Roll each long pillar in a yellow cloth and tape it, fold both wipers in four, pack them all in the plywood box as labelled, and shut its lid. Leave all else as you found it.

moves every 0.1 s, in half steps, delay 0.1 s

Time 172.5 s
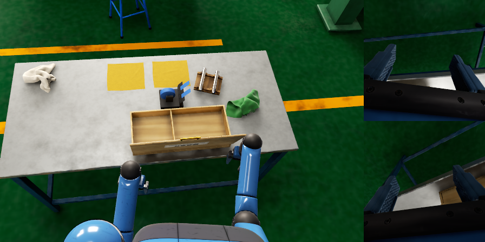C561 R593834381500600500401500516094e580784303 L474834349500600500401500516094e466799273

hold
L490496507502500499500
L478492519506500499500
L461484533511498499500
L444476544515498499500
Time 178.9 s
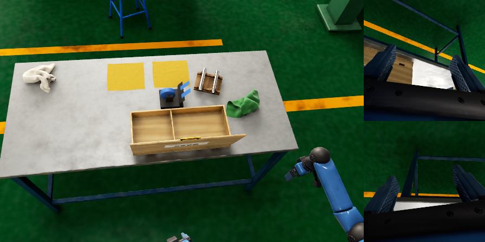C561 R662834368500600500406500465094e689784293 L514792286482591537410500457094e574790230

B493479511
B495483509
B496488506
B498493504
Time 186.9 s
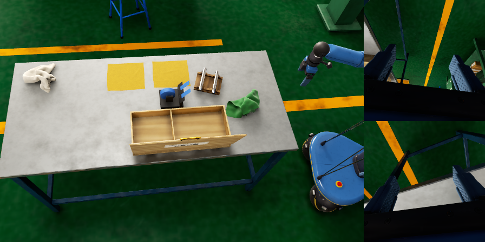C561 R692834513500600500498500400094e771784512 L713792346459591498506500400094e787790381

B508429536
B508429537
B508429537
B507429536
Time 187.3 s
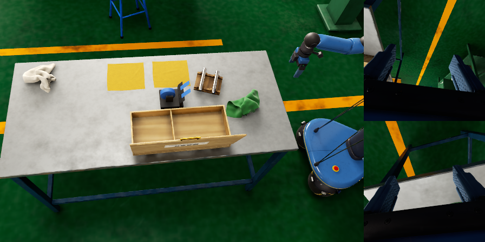C561 R683834528500600500509500400094e762784535 L722792364459591493518500402094e793790407

B507430535
B507431535
B507432535
B507434534
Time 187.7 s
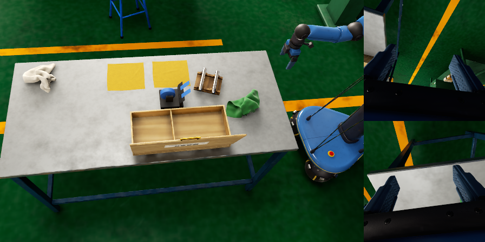C561 R673834541500600500520500402094e751784557 L730792382460591489528500404094e795790433

B507436533
B507437532
B506440531
B506443529
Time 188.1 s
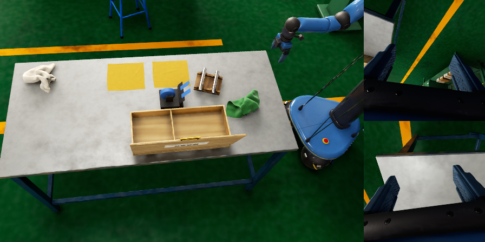C561 R662834552500600500530500404094e738784575 L735792399462591485538500407094e795790456

B505446527
B505448526
B505452525
B505455523
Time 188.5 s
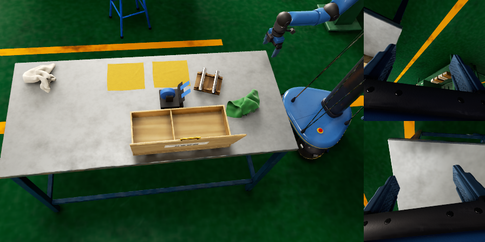C561 R653834560500600500537500407094e727784589 L737792414463591482545500411094e792790476

B504459521
B503463519
B503467517
B502471515
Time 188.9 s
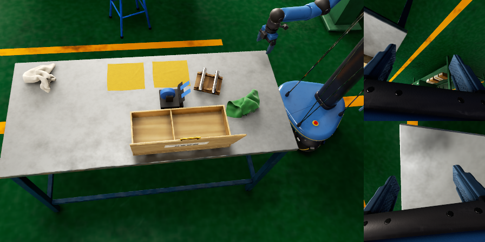C561 R645834565500600500543500410094e718784599 L738792425464591480550500414094e790790489

B502475513
B502480510
B501484508
B500489506
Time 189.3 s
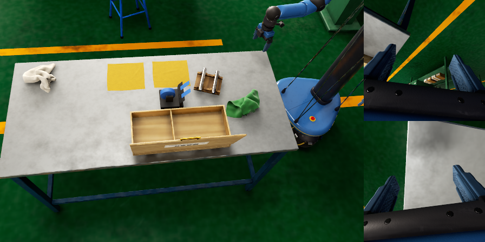C561 R641834568500600500546500411094e712784604 L739792431465591478553500415094e788790497

B501493503
B501497501
B500497502
B499494505
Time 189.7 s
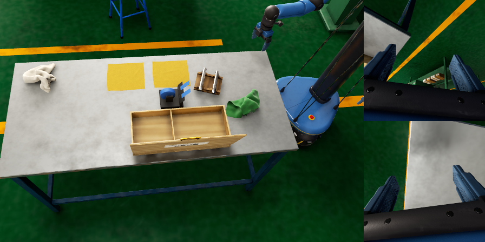C561 R641834568500600500546500411094e711784605 L739792432465591478554500416094e788790499

B499488508
B499483510
B499478513
B498474517
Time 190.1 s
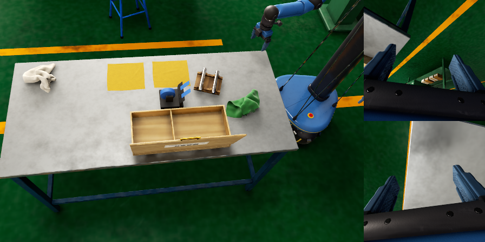C561 R639834570500600500549500413094e708784609 L742792436466591477556501417094e788790505

B498470520
B498466522
B498463525
B498459527
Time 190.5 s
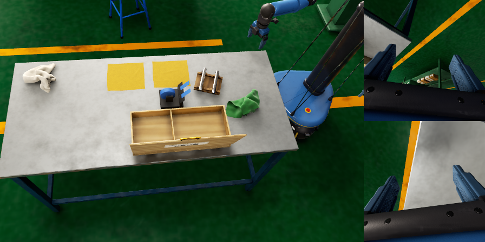C561 R634834572500600500555500416094e701784616 L746792446467591475562501421094e788790518

B498455529
B498451532
B498448534
B497445536
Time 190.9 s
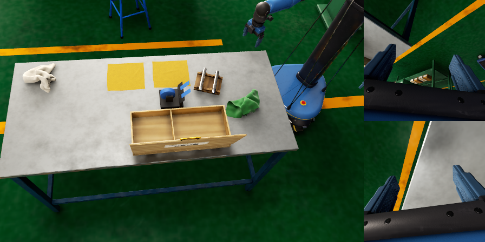C561 R627834576500600500563500422094e689784626 L751792461470591472569501428094e785790536

B497443537
B498441538
B498440539
B498438541
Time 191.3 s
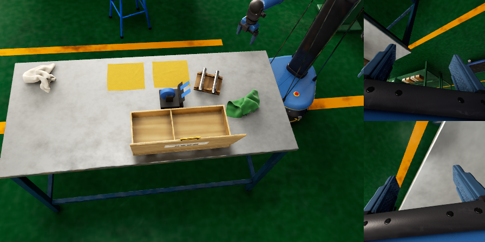C561 R619834579500600500571500430094e674784636 L755792479473591469577500436094e780790558

B498436542
B498436542
B497435542
B497435543
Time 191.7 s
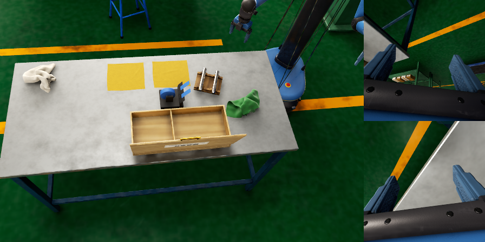C561 R608834581500600500580500440094e656784645 L756792500478591465585500447094e771790581

B498436542
B498436542
B497437541
B497438541
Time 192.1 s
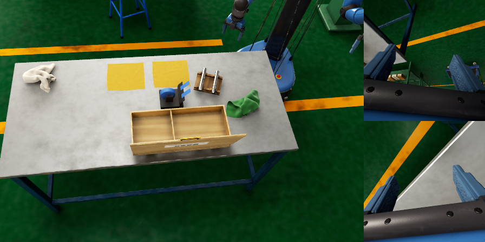C561 R598834582500600500587500451094e638784651 L755792521483591463591500458094e760790603

B498440539
B498442538
B498444537
B498446535
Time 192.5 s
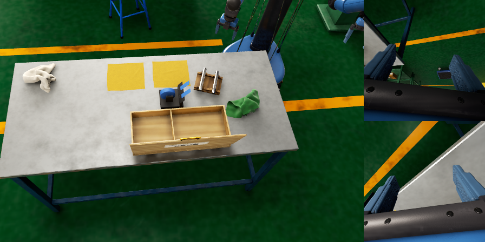C561 R589834582500600500592500461094e620784655 L752792539487591461595500469094e747790622

B498449533
B497453531
B497456529
B498459526
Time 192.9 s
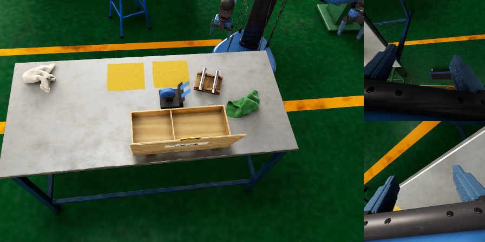C561 R581834581500600500595500470094e605784656 L748792554491591460598500479094e735790636

B498463524
B498468522
B499472519
B499476516
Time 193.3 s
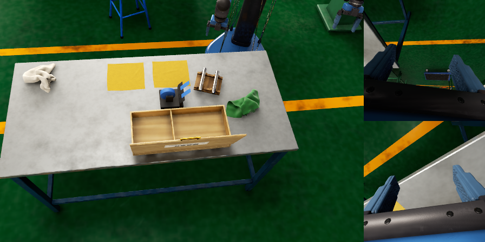C561 R576834579500600500597500477094e595784656 L744792564494591459599500485094e726790644

B498480513
B499485510
B499489506
B499494503
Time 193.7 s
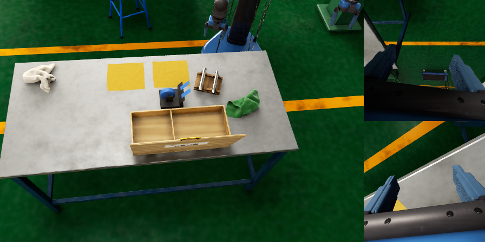C561 R574834579500600500598500480094e590784656 L742792569495591459599500488094e721790649

hold
hold
hold
hold
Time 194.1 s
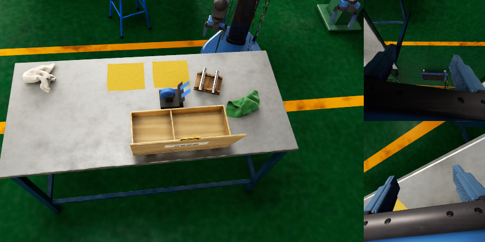C561 R574834579500600500598500480094e590784657 L742792569495591459599500489094e721790649

hold
hold
R500482509496500500500
R504464516490500503500
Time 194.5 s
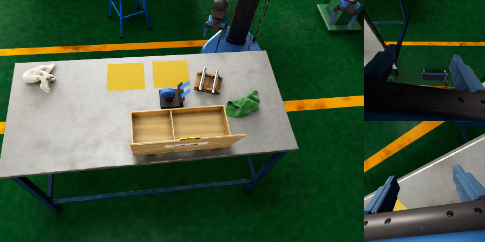C561 R574833579500600499598500480094e590784658 L742792569495591459599500488094e721790649

R506444524484500504500
R505428529481500503500
R505422534480500504500
R505422534480500504500
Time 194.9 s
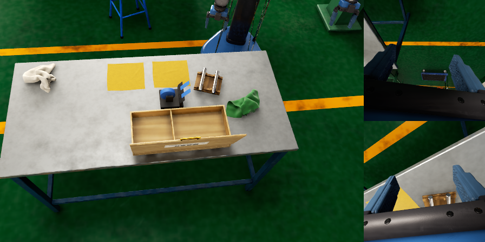C561 R575818585497599485598500480094e592790667 L742792569495591459599500489094e721790649

R505424534480500504500
R505422531480500504500
R505422531480500504500
R505430529480500504500
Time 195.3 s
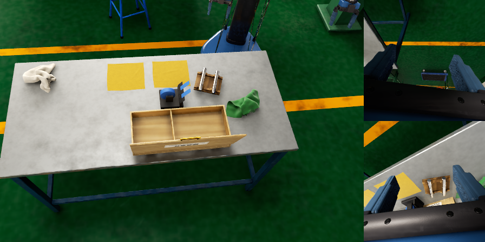C561 R576801592494595469598500480094e593793674 L742792569495591459599500488094e721790649

R502458517486500503500
hold
R500500500
hold
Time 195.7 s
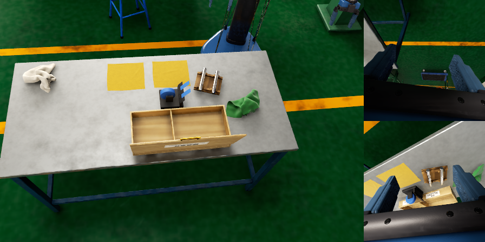C561 R576796595492593463598500480094e593793676 L742792569495591459599500489094e721790649

hold
hold
hold
B501497501
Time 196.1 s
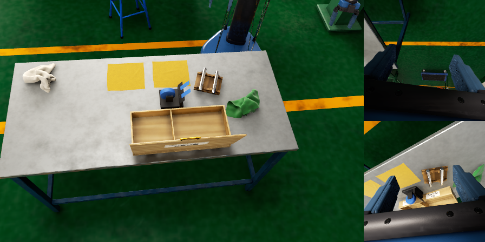C561 R576796595492593463598500480094e593793676 L742792569495591459599500488094e721790649

B502492502
B503486504
B504480506
B506473507
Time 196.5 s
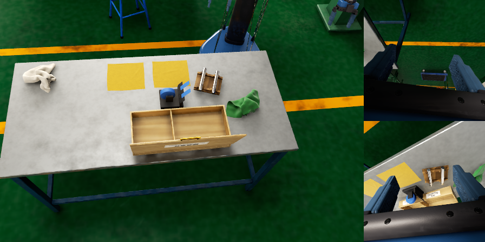C561 R573796593492593463598501481094e588793675 L739792570495591459599501490094e716790650

B507468508
B508463510
B510458512
B511453513
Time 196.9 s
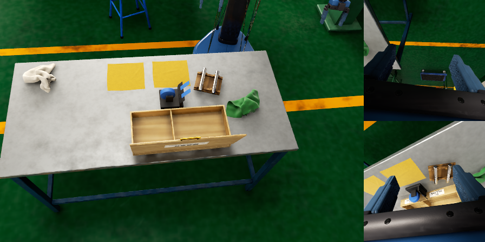C561 R559796591494593463599500484094e573793672 L726792572496591459600501493094e701790651

B512450514
B513446516
B514442517
B514438517
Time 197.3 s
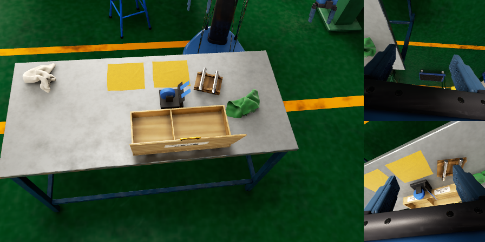C561 R541796585495593463599500489094e551793667 L708792575498591459600501497094e680790652

B515435517
B515433519
R497500499 B516432519
B517431519
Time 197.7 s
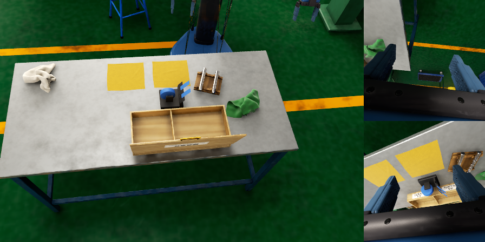C561 R518796578498593462600500494094e523793660 L686792577501591459600500503094e653790652

B517430520
B516429520
B516430519
B517430519
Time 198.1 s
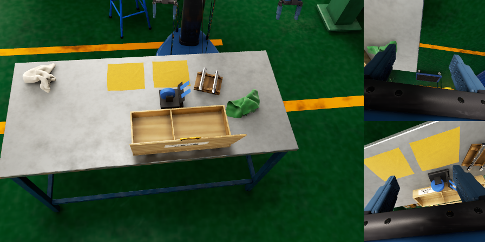C561 R495796568500593462600500500094e495793651 L662792577503591459600500509094e625790651

B517431519
B516433519
B515436518
B514439517
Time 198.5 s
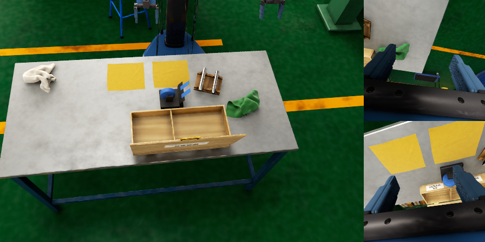C561 R473796558502593462600500506094e468793641 L639792576506591459599500515094e598790648

B514442517
B513445516
B511449514
B510453513
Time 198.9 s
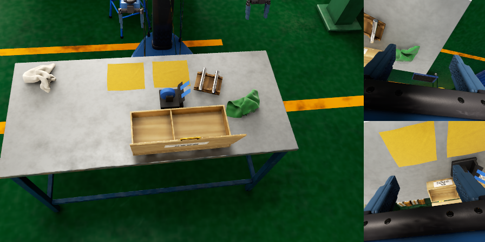C561 R455796548504593463599500511094e447793631 L621792575508591460598500520094e577790644

B510458512
B509463510
B507468508
B506473507
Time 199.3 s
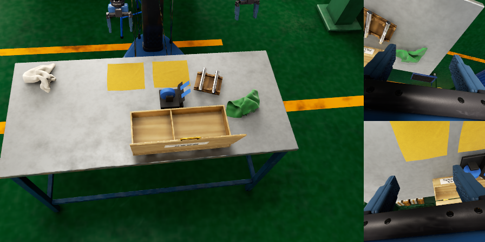C561 R443796541505593463599500514094e433793623 L608792573509591460597500523094e562790641

B505479506
B503485504
B501491503
hold
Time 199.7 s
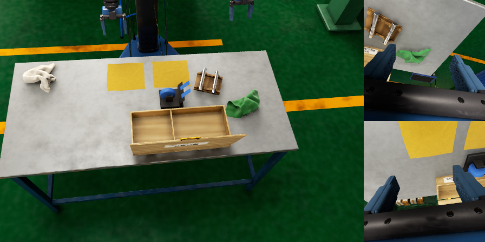C561 R438796538506593463599500516094e427793620 L603792572510591460597500524094e555790640

hold
hold
hold
hold
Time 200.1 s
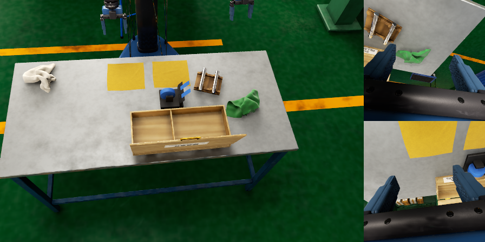C561 R440796539506593463599500516094e427793620 L604792573509591460597501524094e555790640

hold
hold
hold
hold
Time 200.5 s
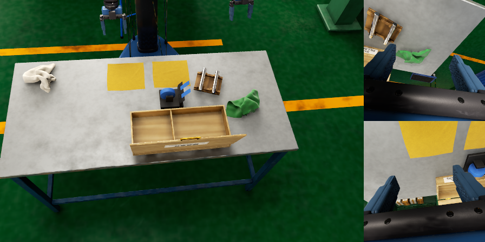C561 R439796538506593463599500516094e427793620 L603792573510591460597500524094e555790640

hold
B502500500
B506498500
B512496501
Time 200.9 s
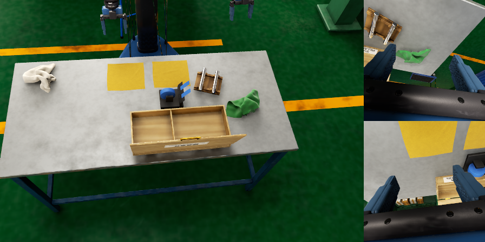C561 R439795538506593462599500516094e427793619 L603792572509591460597501524094e555790639

B518495501
B524494501
B528493501
B530492502
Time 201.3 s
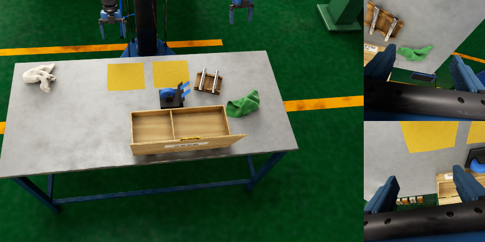C561 R438796527506593463599500516094e426793609 L602792562510591460597500524094e554790629

B532491502
B534491502
B533491502
B532492502
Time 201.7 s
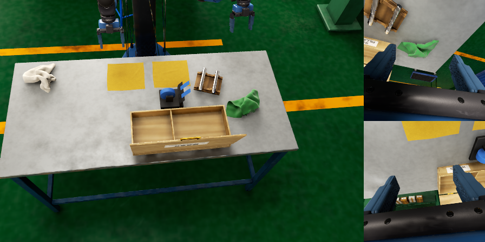C561 R438796512506593463599500517094e425793594 L602792548510591460597500525094e553790615

B529492502
B526493501
B521494501
B517496501
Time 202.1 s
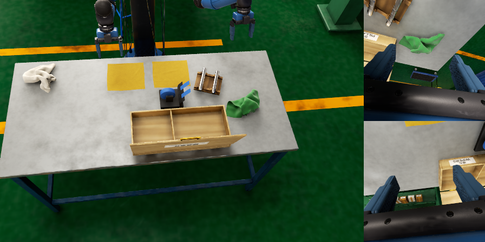C561 R437796499506593463599500517094e424793582 L601792536510591460597500525094e552790603

B511497501
hold
hold
hold
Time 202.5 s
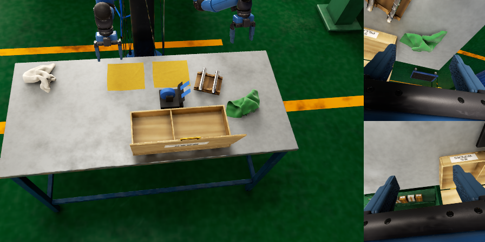C561 R437796496506593463599500517094e424793579 L601792533510591460597500526094e552790600

hold
hold
hold
R494510501501494502500 L494506497502502499500
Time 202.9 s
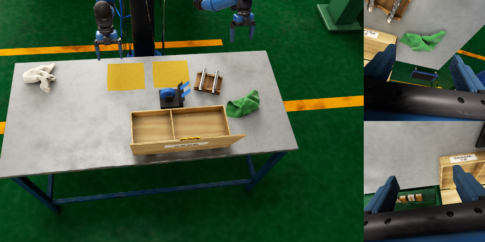C561 R437796497506593463599500517094e424793579 L601792534510591460597500526094e552790600

R486518508502488504500 L487512500503504501500
R478528514502480508500 L478518501505506502500
R471536518503474510500 L473524501507508501500
R471540518503472510500 L472526499507508501500
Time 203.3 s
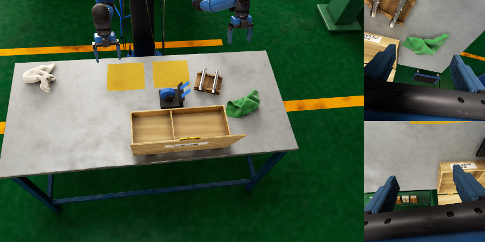C561 R433802499507594465595505531094e422795583 L597796533508593463598500521094e549791601

R472538515503474510500 L471526497505508502500
R472536515503474510500 L473526496505508502500
R472536515503472510500 L474528498507508501500
R475534516503472510500 L472526499507508501500
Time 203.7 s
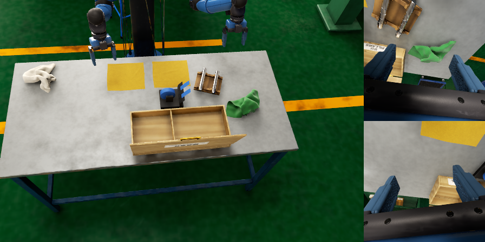C561 R427810503507595469586510551094e419796589 L591802533505594468599500515094e546793602

R475530516503474510500 L472526499507508501500
R476528515504474512500 L474526498507508501500
R476528515504472512500 L473526496505508502500
R478526514503472510500 L473524496505510502500
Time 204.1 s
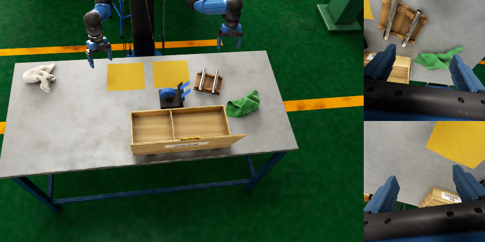C561 R421817506505596473572515568094e418797593 L585808532503596472600500509094e543794603

R480522513502472508496 L476524497507510501500
R480522513503472505500 L476524497507508501500
R480522513504472503493 L473526496507508501493
R482520512504472503500 L473526496509508500500
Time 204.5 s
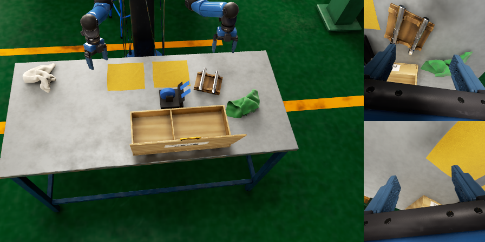C561 R417822509507597476555516582087e418798596 L579814531501597477600500502094e540794604

R483518514505472504497 L475524495508510498488
R483518514505472504500 L478524496508510498500
R482518512504470503497 L478524496509508500484
R484518513504470503500 L475524495509508500500
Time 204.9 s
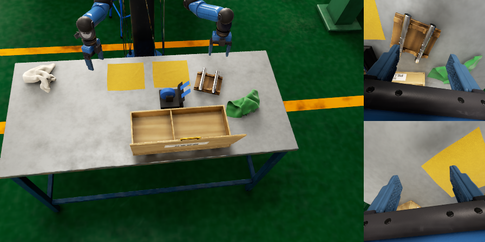C561 R413826512509598481535515593081e417798597 L574819530500599484600499495077e538794603

R484518513504472503497 L476522497509510500495
R484516513505472504500 L478522496509510500500
R484514513505472504497 L477524495509508500495
R485512510502472504500 L477524495509508500500
